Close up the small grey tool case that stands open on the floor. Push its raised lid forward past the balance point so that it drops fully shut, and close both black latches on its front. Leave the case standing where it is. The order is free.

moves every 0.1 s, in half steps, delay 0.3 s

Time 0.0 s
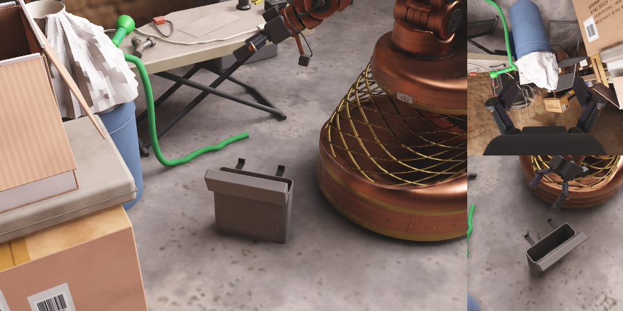C538 R501650532419558511473480406096e576558533

hold
R501516498489506494500
R502538496473516488500
R503552495462524482500
R504558493457526479500
R504560493456526481500
R502560492456526481500
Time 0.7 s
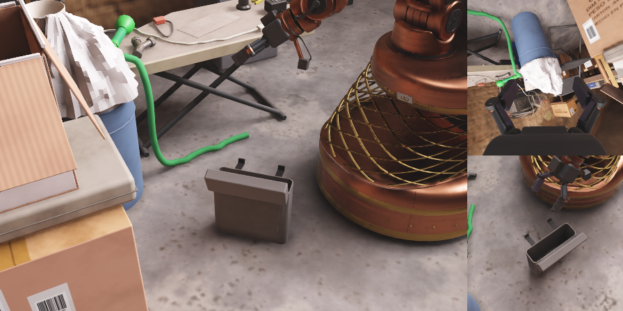C538 R502655531424564510464470412096e572559536

R502560492457528479500
R502560492457528479500
R502560492458528477500
R502560492458528477500
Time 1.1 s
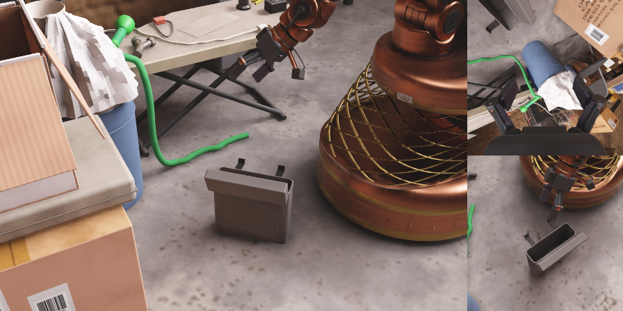C538 R502668529435576501442452435096e558565550

R503562490458528477500
R505564491459528476500
R505564491460528472500
R506566489461528470500
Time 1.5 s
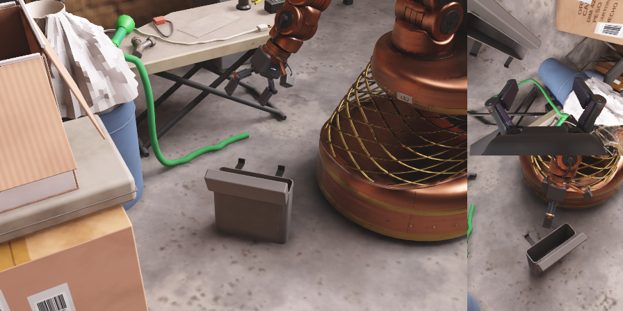C538 R503682528448584489422447466096e546577566

R506568489461528470500e471562537
R504568488462528469500
R507572490467526464500
R508572489468524463500
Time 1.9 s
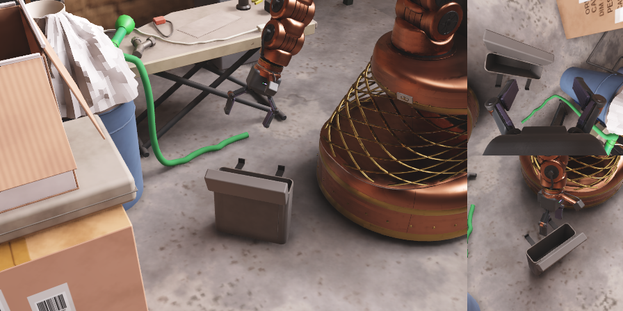C538 R504696525461588474408460499096e539594580

R503560490474520468500
R502542492481512476500
R501526494488508484500
R500514496493504492500
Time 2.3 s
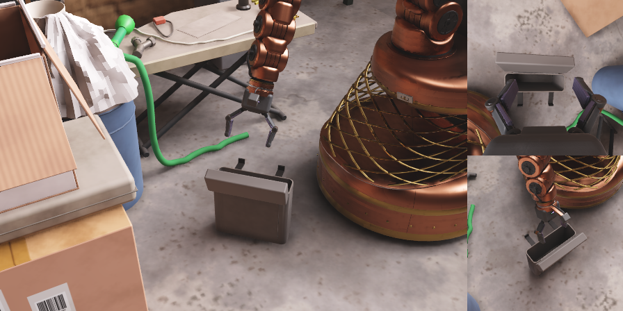C538 R505711524478588458404487525096e531605582

R504508497
R504502497498500499500
hold
hold
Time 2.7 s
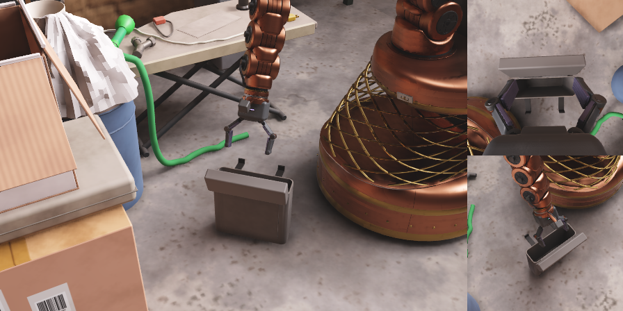C538 R505717523484587453405499531096e525609578

R499500497
R492506480504500497500
R487514457509500496500
R482524436514500496500
R478530427515500497500
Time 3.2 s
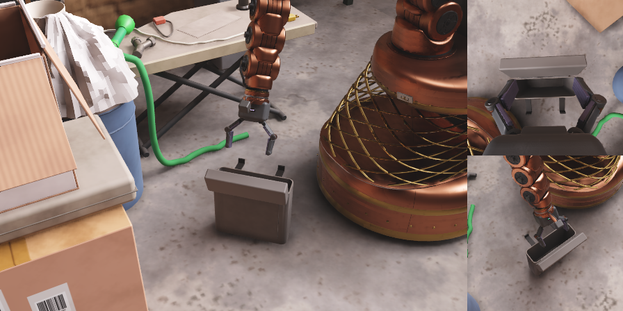C538 R505717522484587453405500531096e525609578

R484536432513500498500
R491540450512500499500
R489550465509502500500
R494562472507502499500
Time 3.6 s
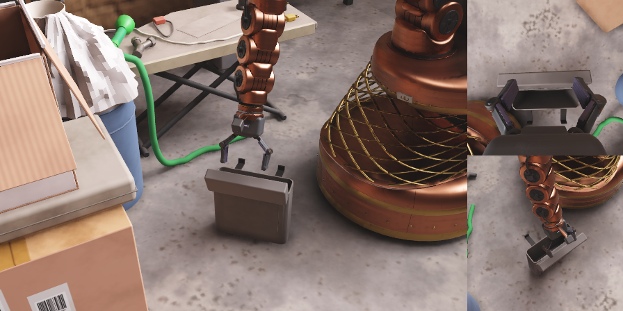C538 R502722510488591460405501531096e521607551

R497562485
R492544494
R499516511
R506490523
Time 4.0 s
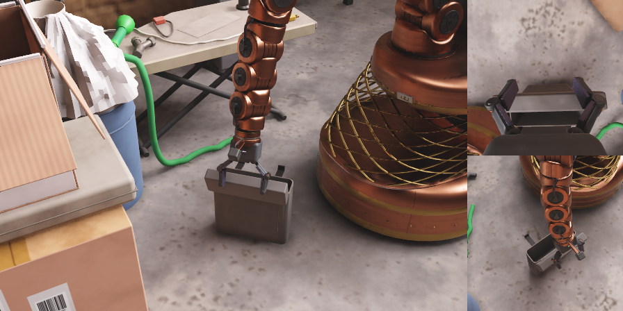C538 R501733501490594467405501531096e520616532

R508472532500500500500
R509468534
R510468541
R513472548
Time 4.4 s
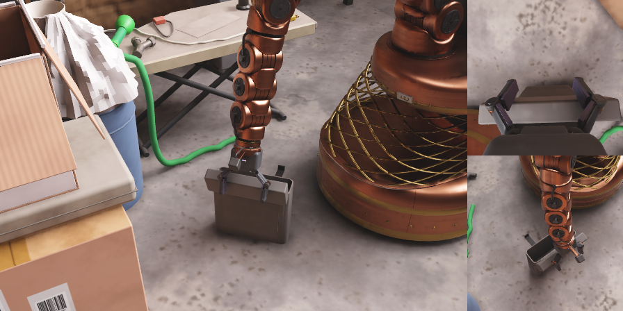C538 R501737503489594467405500531096e519619536

R517478552498500499500
R519488558497500501500
R517500557495500502500
R517508550490500502500
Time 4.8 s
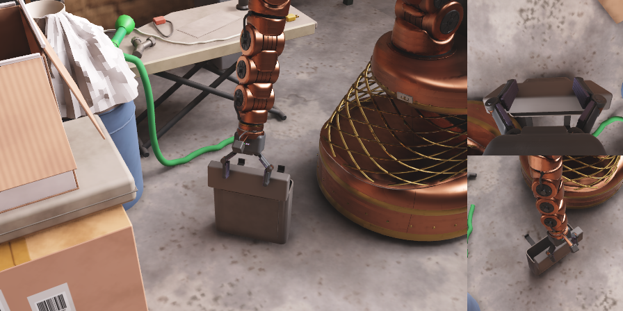C538 R503731511489594467405500531096e520614545

R516514551487500502500
R518522560486500504500
R520526565483500507500
R522530573481500506500
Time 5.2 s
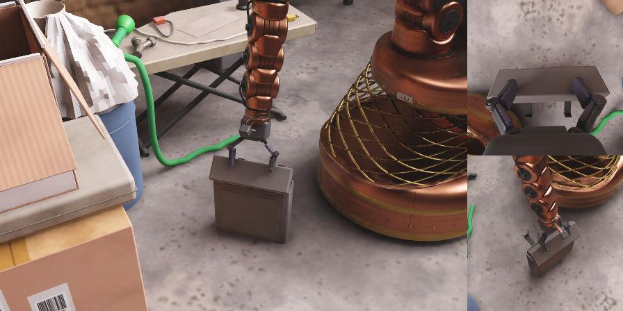C538 R508730524488591461405500531096e524619575

R527532582479500505500
R529538586479500505500
R528544583479500505500
R524554574479500505500e504560570
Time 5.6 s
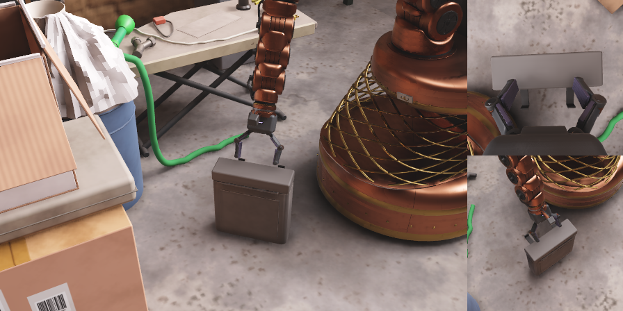C538 R512735536484586451405500531096e532629595

R521562559481500506500e482566547
R511568531486500504500
R501568503492500502500
R492560480496500503500
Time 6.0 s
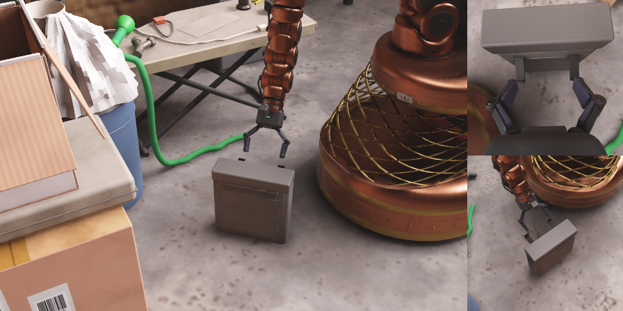C538 R518745554480576438405500531096e537642616

R491544466
R487524466
R489510469
R493504478
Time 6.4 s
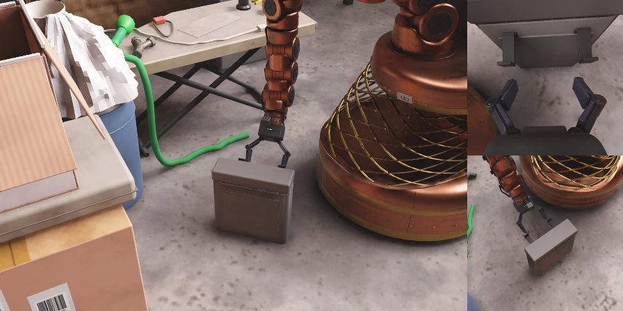C538 R518760555479571432405501531096e530658608

R497502489
R500500496
R501500498
hold
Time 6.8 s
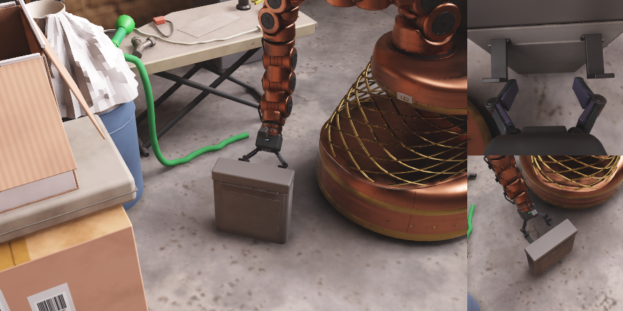C538 R516763550478571433405500531096e528659603

hold
R498484499
R496466498
R497454501497498501500
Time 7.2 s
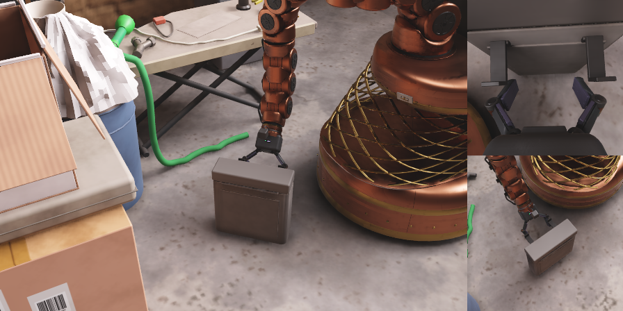C538 R516763549478571433405500531096e528659602

R498452504
R496450498500500500500
R497450489
R493456483
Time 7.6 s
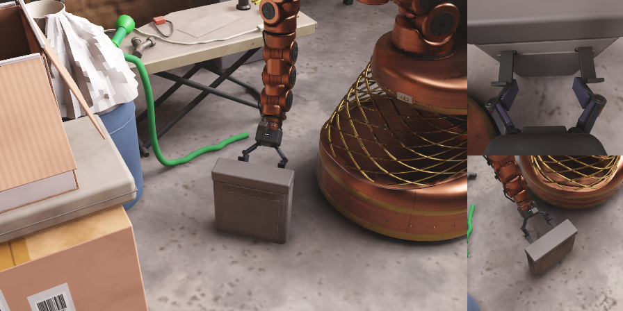C538 R516755549478570432405500531096e530654606

R492466477
R492476473
R490484472
R493490476
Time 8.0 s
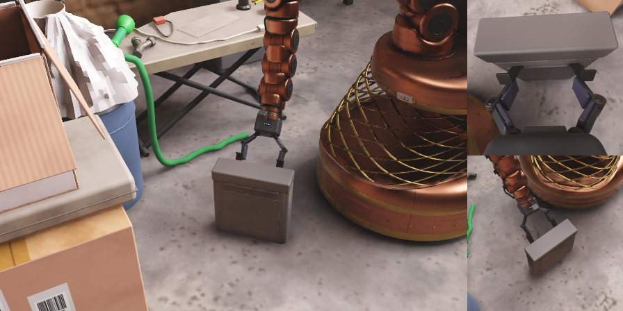C538 R515746547478571433405500531096e532645610

R495494479
R497498489
hold
hold
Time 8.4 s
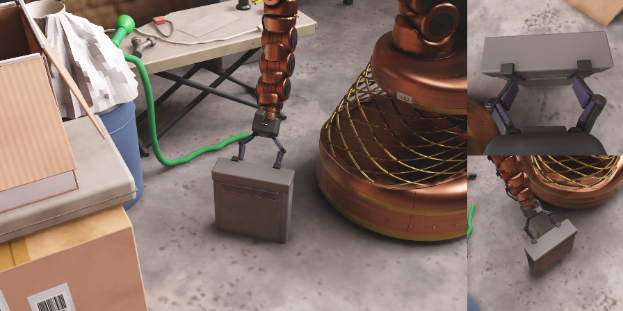C538 R513742541478571433405500531096e530642606

R505490516503500499500
R509480530505500498500
R511466535507500499500
R508452532508500498500
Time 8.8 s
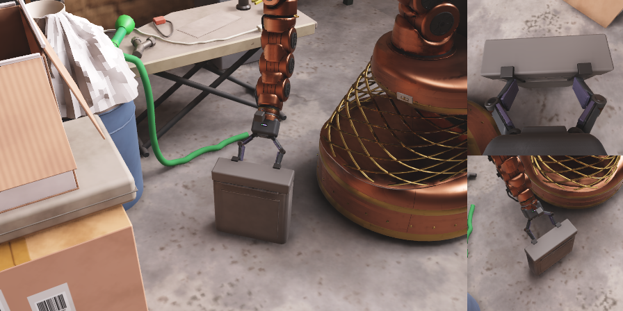C538 R513742541478571433405500531096e530642605

R507438526512500495500
R504430518514498494500
R501440514514498494500
R504456509510500494500
